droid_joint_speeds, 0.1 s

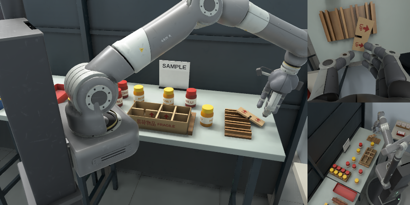R joints 3 57 -23 61 3 90 -84, 727 -121 81, -9 20 -98, 87 49 3, 24, tips 0 -25 176, 30 23 178, 0 22 178, -30 22 178. Torso joints 766. Camera -133 -603 591, 48 74 -48, 83 -55 -1

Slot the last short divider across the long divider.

[0.02, 0.05, -0.01, -0.02, 0.04, -0.01, -0.03, 0.84, 0.000, 0.000, 0.000, 0.000, 0.000, 0.000, 0.000, 0.000, 0.000, 0.000, 0.000, 0.000, 0.002]
